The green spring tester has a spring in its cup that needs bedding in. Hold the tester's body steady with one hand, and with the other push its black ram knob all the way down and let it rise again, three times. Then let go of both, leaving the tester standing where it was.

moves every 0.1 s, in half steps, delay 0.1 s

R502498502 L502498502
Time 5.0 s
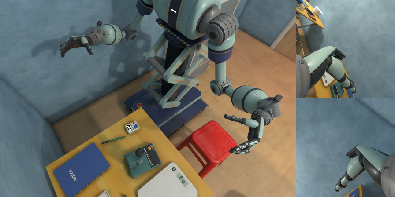C556 R427623400523494403406472479096t515488623i521606624m504606625r487607622e478674512 L579631307400501499499490600096t515512623i521394624m504394625r487393622e613678398

R502502502 L502504502
R502512502e489510494 L502514502e495516493
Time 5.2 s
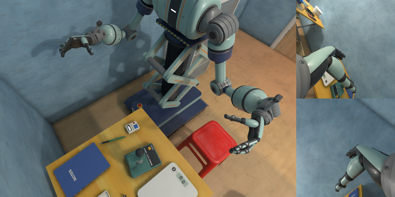C556 R427623400523494403406472479096t515488623i521606624m504606625r487607622e478674512 L579631307400501499499490600096t515512623i521394624m504394625r487393622e613678399

R504526501e489526492 L502528502e496532490
R504540499e489536494 L502540500e494542491
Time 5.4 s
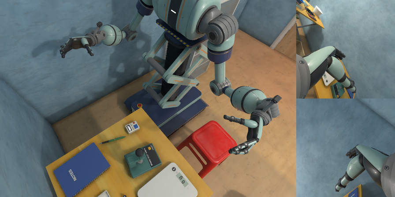C556 R427626400523494403406472479096t515488623i521606624m504606625r487607622e478675513 L579633307400501499499490600096t515512623i521394624m504394625r487393622e613679399

R502548500e488534500 L502548500e493542495
R502548502e490534500 L502548502e493542497
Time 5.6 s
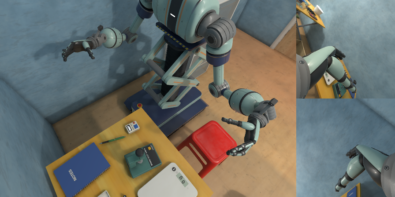C556 R427631399523494403406472479096t515488623i521606624m504606625r487607622e478679513 L579638307400501499499490600096t515512623i521394624m504394625r487393622e613684399

R502540502e489534496 L502542502e495540495
R502534502e489534494 L502538502e497540492
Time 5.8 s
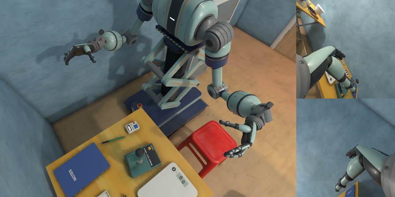C556 R427637400523494403406472479096t515488623i521606624m504606625r487607622e478684513 L579644307400501499499490600096t515512623i521394624m504394625r487393622e613688399

R502536502e489536494 L502538502e496540490
R502538502e489536494 L502538502e496542490
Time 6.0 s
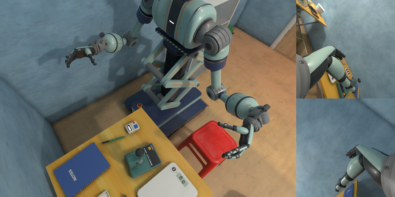C556 R427641400523494403406472479096t515488623i521606624m504606625r487607622e478688513 L579648307400501499499490599096t515512623i521394624m504394625r487393622e613693399

R502538502e489536494 L502538502e496542490
R502536502e489536494 L502538500e496540490
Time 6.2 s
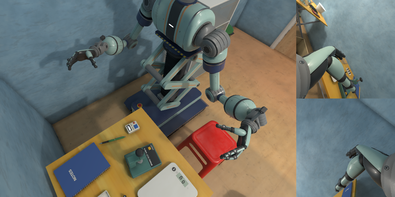C556 R427645400523494403406472479096t515488623i521606624m504606625r487607622e478693513 L579653307400501499499490599096t515512623i521394624m504394625r487393622e613698399

R502536500e489536494 L502538500e497540492
R502530500e488536490 L502532502e498540490
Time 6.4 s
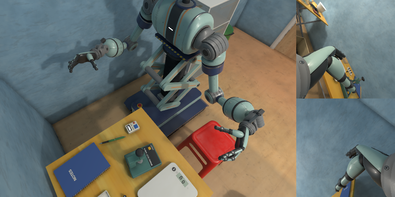C556 R427650400523494403406472479096t515488623i521606624m504606625r487607622e478697513 L579657307400501499499490600096t515512623i521394624m504394625r487393622e613702399

R504518501e488530488 L500520502e500532488
hold
